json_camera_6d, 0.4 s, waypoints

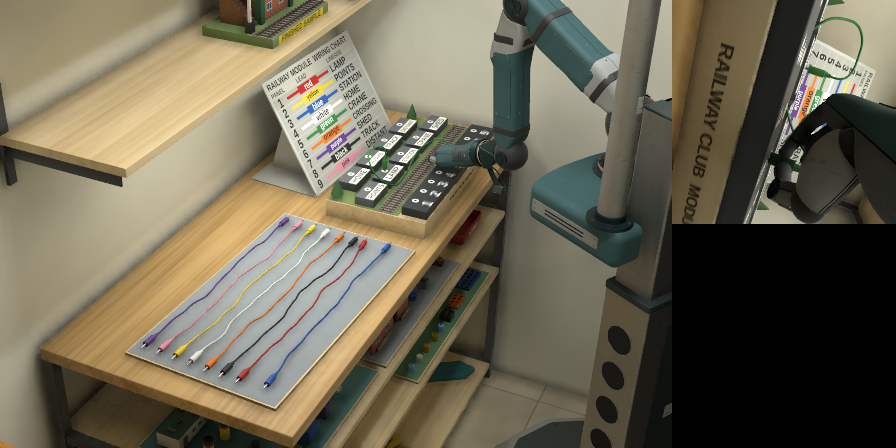R 268 -160 2578, -6 -6 100, -100 -4 -6, 0, tips 15 36 106, 18 56 109, 7 45 63. Base. Camera 2102, 0 -85 -52
{"arm": {"position": [0.268, -0.160, 2.578], "rotation": [-0.045, 0.997, 0.062, -0.997, -0.041, -0.058], "gripper": 0.000, "thumb": [0.015, 0.036, 0.106], "index": [0.018, 0.056, 0.109], "middle": [0.007, 0.045, 0.063]}, "base": [0.000, 0.000, 0.000]}

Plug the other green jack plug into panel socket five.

{"arm": {"position": [0.268, -0.159, 2.578], "rotation": [-0.038, 0.998, 0.056, -0.998, -0.035, -0.057], "gripper": 0.000, "thumb": [0.022, 0.055, 0.095], "index": [0.023, 0.037, 0.094], "middle": [0.007, 0.045, 0.063]}, "base": [0.000, 0.000, -0.001]}
